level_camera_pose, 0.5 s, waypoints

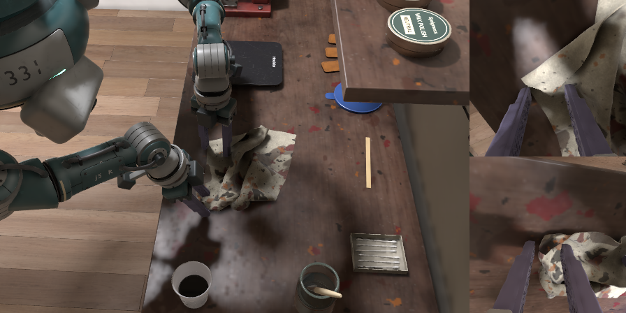R -65 762 538, 32 93 20, -3 -20 98, 30. L -46 770 686, 0 100 0, 91 0 -42, 39. Camera 790, -1 76 65, 100 1 0
R484690384532593520497480598030 L488693421500600500591500458039

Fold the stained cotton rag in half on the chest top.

R484692384532593520497480598027 L488693421500600500591500458036
